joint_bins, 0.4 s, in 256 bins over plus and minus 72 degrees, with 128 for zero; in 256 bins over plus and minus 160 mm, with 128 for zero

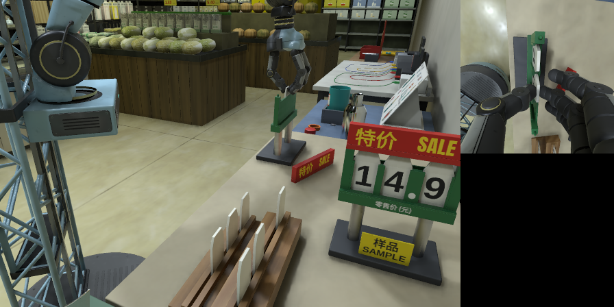R joints -3 25 -1 107 -7 43 49, 705 7 232, 10 -8 -99, 74 -66 13, 0, tips 0 -12 175, 30 26 178, 0 11 177, -30 26 178. Torso joints 507. Camera 228 -975 466, 25 88 -40, 96 -28 0

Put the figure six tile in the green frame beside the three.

128 129 128 129 128 126 128 0 128 128 128 128 128 128 128 128 128 128 128 128 128
